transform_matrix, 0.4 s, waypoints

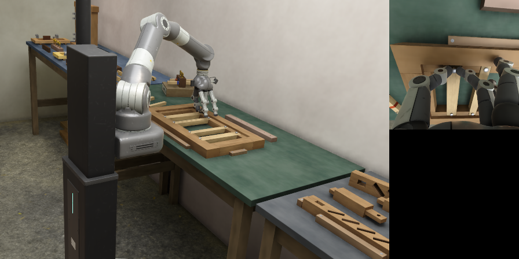R 630 333 956, 0 -4 -100, -3 -100 4, 7, tips 0 -16 176, 30 97 175, 0 14 178, -30 98 175. Base. Camera -623 -1294 1584, 57 75 -34, 81 -58 9
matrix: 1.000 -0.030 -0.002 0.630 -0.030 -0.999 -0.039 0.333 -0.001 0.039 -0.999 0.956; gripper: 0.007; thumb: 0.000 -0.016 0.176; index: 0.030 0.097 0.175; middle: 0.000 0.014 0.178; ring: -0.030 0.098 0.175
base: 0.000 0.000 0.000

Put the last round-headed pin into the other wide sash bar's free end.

matrix: 1.000 -0.030 0.000 0.629 -0.030 -0.997 -0.073 0.321 0.002 0.073 -0.997 0.975; gripper: 0.016; thumb: 0.000 -0.021 0.176; index: 0.030 0.107 0.170; middle: 0.000 0.019 0.178; ring: -0.030 0.107 0.169
